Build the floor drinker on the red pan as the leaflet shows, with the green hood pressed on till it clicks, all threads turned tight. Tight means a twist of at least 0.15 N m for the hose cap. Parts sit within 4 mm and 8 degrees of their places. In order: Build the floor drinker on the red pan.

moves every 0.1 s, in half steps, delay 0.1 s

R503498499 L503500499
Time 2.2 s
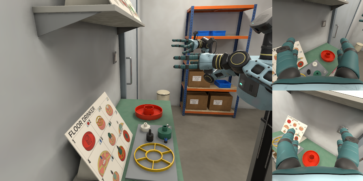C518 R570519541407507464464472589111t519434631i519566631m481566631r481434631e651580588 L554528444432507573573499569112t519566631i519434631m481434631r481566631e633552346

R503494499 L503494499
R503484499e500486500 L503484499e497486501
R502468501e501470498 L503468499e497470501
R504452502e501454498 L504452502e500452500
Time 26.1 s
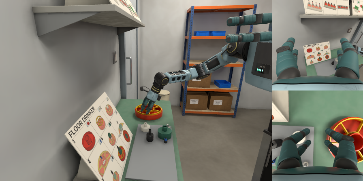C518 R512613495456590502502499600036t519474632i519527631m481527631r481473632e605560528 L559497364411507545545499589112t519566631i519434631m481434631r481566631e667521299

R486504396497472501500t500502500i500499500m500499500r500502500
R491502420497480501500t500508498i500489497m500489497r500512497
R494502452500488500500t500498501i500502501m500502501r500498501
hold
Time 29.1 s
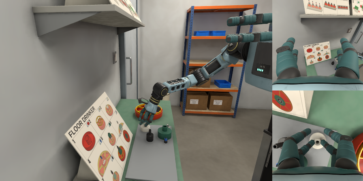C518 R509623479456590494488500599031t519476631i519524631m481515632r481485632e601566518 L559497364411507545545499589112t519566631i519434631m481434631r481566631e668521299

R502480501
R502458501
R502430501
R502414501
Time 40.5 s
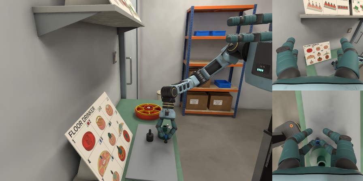C518 R537619444490591459403500523025t519479631i519521631m481513632r481488631e600566517 L559497364411507545545499589112t519566631i519434631m481434631r481566631e668521299

R502412501e482474516
R502428501
R502456501
hold
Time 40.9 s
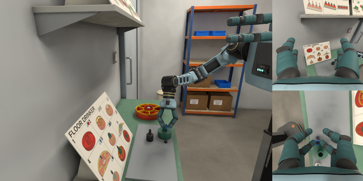C518 R537607444490591459403499523025t519479631i519521631m481513632r481488631e598562520 L559497364411507545545499589112t519566631i519434631m481434631r481566631e667521299

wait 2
R502498501
hold
R499498517498504499500
R494502545500512500500
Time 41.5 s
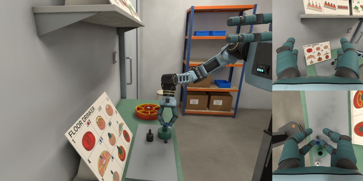C518 R537606444490591459403500523025t519479631i519521631m481513632r481488631e598562520 L559497364411507545545499589112t519566631i519434631m481434631r481566631e667521299

R489504578500522500500
R485506607500534500500
R483504621499542502500
R482504623501546503500
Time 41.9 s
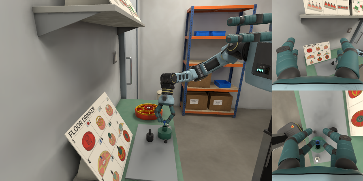C518 R535607457485590460407500536025t519479631i519521631m481513632r481488631e604558529 L559497364411507545545499589112t519566631i519434631m481434631r481566631e668521299

R482504618502546501500
R483504612502546501500
R482504608502548501500
R483504606502548501500
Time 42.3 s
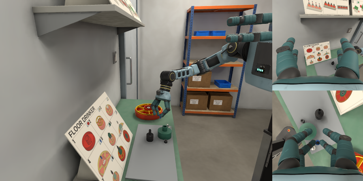C518 R531608477474590466420500560025t519479631i519521631m481513632r481488631e611551537 L559497364411507545545499589112t519566631i519434631m481434631r481566631e667521299

R483504606502548501500
R484504604502548501500
R484504604504548502500
R483504606504548502500e516464520
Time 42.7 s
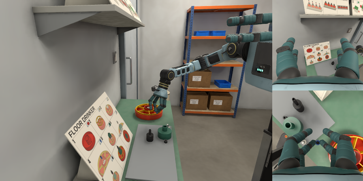C518 R528608495466590475440499580025t519479631i519521631m481513632r481488631e615545542 L559497364411507545545499589112t519566631i519434631m481434631r481566631e667521299

R482506608502548501500e513468516
R483506612502548501500e508474512
R481510616502546501500e506486507
R481512622503546499500e503492503
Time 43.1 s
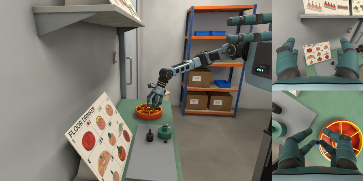C518 R524610513460591486464499593025t519479631i519521631m481513632r481488631e617540545 L559497364411507545545499589112t519566631i519434631m481434631r481566631e667521299

R482512614503540499500
R485510596502532501500
R491508568502522501500
hold
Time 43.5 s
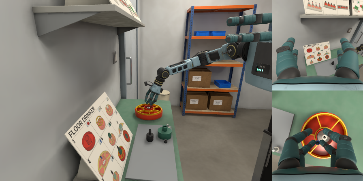C518 R521612532458591495485499599025t519479631i519521631m481513632r481488631e617540545 L559497364411507545545499589112t519566631i519434631m481434631r481566631e667521299

R500500515
hold
hold
R503498499502500501500
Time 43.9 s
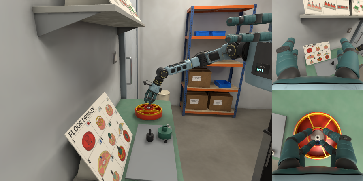C518 R520612535458591497489498599025t519479631i519521631m481513632r481488631e616541544 L559497364411507545545499589112t519566631i519434631m481434631r481566631e667521299

hold
hold
R494508499
R486516498
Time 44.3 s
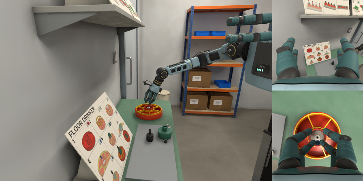C518 R520613535458591498489497599025t519479631i519521631m481513632r481488631e616541544 L559497364411507545545499589112t519566631i519434631m481434631r481566631e667521299

R484522497
R490520498
R498520499
R503518499
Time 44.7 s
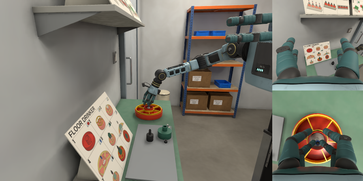C518 R517617535458591498489497599025t519479631i519521631m481513632r481488631e614546542 L559497364411507545545499589112t519566631i519434631m481434631r481566631e667521299

R504518500
R503516499
hold
hold
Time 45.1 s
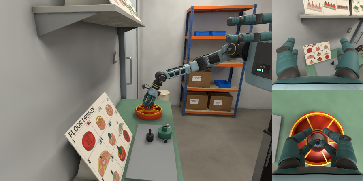C518 R518620535458591498489497599025t519479631i519521631m481513632r481488631e614548541 L559497364411507545545499589112t519566631i519434631m481434631r481566631e667521299

hold
hold
hold
Rm500508500r500491500
Rm500511500r500489499
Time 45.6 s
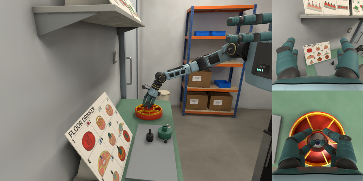C518 R518620535458591498489497599025t519479631i519521631m481513632r481487631e614548541 L559497364411507545545499589112t519566631i519434631m481434631r481566631e667521299

Rm500510499r500491498
Rm500508499r500492499
Rm500502500r500498501
Rm500499500r500500501
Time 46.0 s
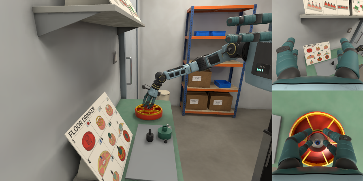C518 R518620535458591498489497599025t519479631i519521631m481523631r481477631e614548541 L559497364411507545545499589112t519566631i519434631m481434631r481566631e667521299

Rr500502501
Rm500498500
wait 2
R503470497t500488500i500512500m500511500r500489500
R505442489499496497500t500476500i500524500m500523500r500477500
R514430456499490491500t500470500i500530500m500530500r500470500
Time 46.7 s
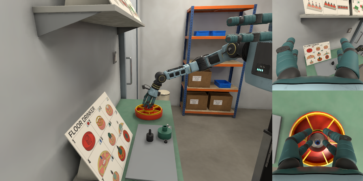C518 R518617535458591498489497599037t519473632i519526631m481526631r481473631e615545542 L559497364411507545545499589112t519566631i519434631m481434631r481566631e667521299

R526438418502482486500
R535458387502476481500
R540478371502470479500r500495499
R540494365504468476500
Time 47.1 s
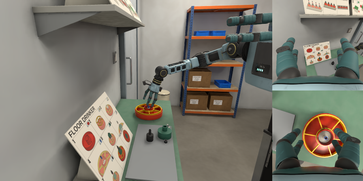C518 R522608521465594495478497598088t519447632i519552631m481552631r481448631e613542543 L560497364411507545545499589112t519566631i519434631m481434631r481566631e667521299

R538502364507466475500
R539506362507464475500
R539510362508464475500
R539514362508464475500
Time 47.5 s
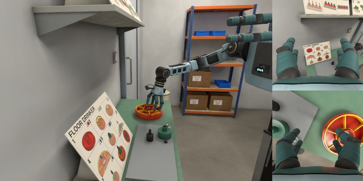C518 R528609499480598493460498591089t519447631i519553631m481553631r481447631e607551536 L559497364411507545545499589112t519566631i519434631m481434631r481566631e667521299

R538518364509466478500
R539520367509468480500
R540522371510472482500
R534520390508478486500
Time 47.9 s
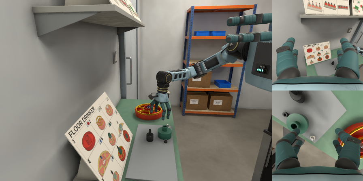C518 R535613476494600497442499582089t519447631i519553631m481553631r481447631e598560523 L559497364411507545545499589112t519566631i519434631m481434631r481566631e667521299

R525516415507484490500
R517510451
R509504478
hold
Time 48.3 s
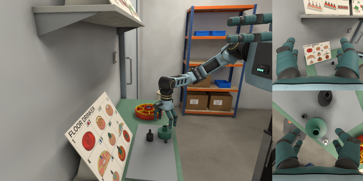C518 R539615463500600500435500576089t519447631i519553631m481553631r481447631e595563515 L559497364411507545545499589112t519566631i519434631m481434631r481566631e668521299

hold
hold
hold
hold
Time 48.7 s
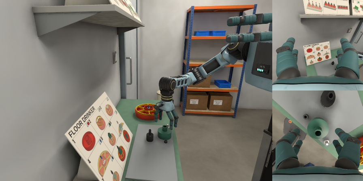C518 R539615462500600500435500576089t519447631i519553631m481553631r481447631e595563515 L559497364411507545545499589112t519566631i519434631m481434631r481566631e668521299

R499516502
R499534502
R499546502
R501550503e502506494
R501548503
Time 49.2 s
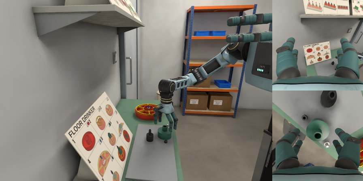C518 R539621462500600500435500576089t519447631i519553631m481553631r481447631e595564514 L559497364411507545545499589112t519566631i519434631m481434631r481566631e668521299

R502546501
R504540502
R504534502
R502520501
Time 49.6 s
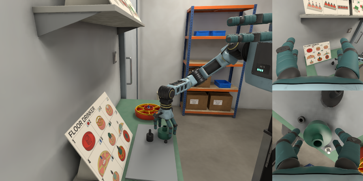C518 R539629462500600500435500576089t519447631i519553631m481553631r481447631e596566513 L559497364411507545545499589112t519566631i519434631m481434631r481566631e668521299

hold
hold
R502500501
hold
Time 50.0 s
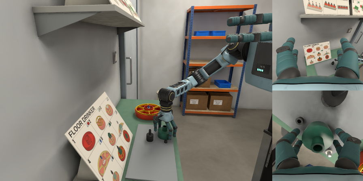C518 R539631462500600500435500576089t519447631i519553631m481553631r481447631e596566513 L559497364411507545545499589112t519566631i519434631m481434631r481566631e668521299

hold
Rt500511500i500488500m500489500r500512500
hold
Rt500510500i500488500m500489500r500512500
Rt500505500i500496500m500495500r500505500
Rt500509499i500485499m500486499r500515499
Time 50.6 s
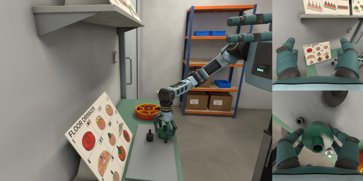C518 R539631462500600500435500576068t519458632i519542631m481543631r481458631e596566513 L559497364411507545545499589112t519566631i519434631m481434631r481566631e668521299

Rt500524496i500463492m500464492r500537492
Rt500537489i500445477m500446478r500554478
Rt500538488i500444474m500444475r500556474
Rt499536489i500445475m500445476r500554476
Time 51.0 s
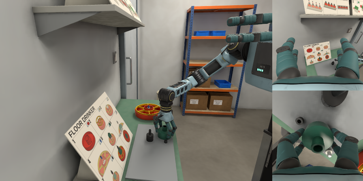C518 R539631462500600500435500576061t519462631i519539631m481540631r481462631e596566513 L559497364411507545545499589112t519566631i519434631m481434631r481566631e668521299

Rt499533491i500448478m500448479r500551478
Rt499530492i500451481m500451482r500548481
Rt499529493i500453483m500453484r500546483
Rt499527494i500454484m500454485r500545484
Ri500455485m500455486r500544485
R502496501t498526494m500456486r500543485
R502478501r500543486
R502456501
R501440503
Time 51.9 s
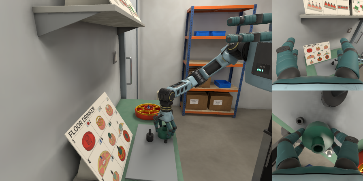C518 R539630462500600500435500576062t519462630i519540631m481540631r481461631e596566513 L559497364411507545545499589112t519566631i519434631m481434631r481566631e668521299

R502436501
R502454501
R502474501t499527494m501455485r501543485
hold
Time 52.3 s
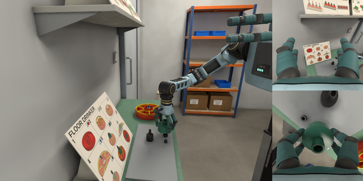C518 R539620462500600500435500576062t519461630i519540631m481540631r481461631e595564515 L560497364411507545545499589112t519566631i519434631m481434631r481566631e668521299

hold
hold
R500496515499502508500
R497490533497506518500
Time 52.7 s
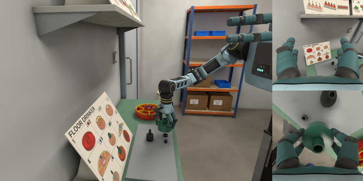C518 R539619463499600500436500576062t519461630i519540631m481540631r481461631e595563515 L559497364411507545545499589112t519566631i519434631m481434631r481566631e668521299

R492484560496514529500
R488476580496520535500
R483472595498526536500
R480470602499530534500
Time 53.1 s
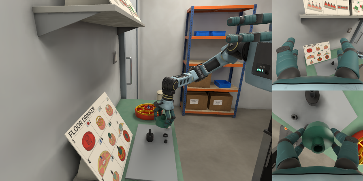C518 R536616474481598499445490583062t519461630i519540631m481540631r481461631e603559527 L560497364411507545545499589112t519566631i519434631m481434631r481566631e668521299

R478468612499534528500e542440570
R476468618500538522500e535436561
R473470623499542513500e526436550
R472472627498544506500
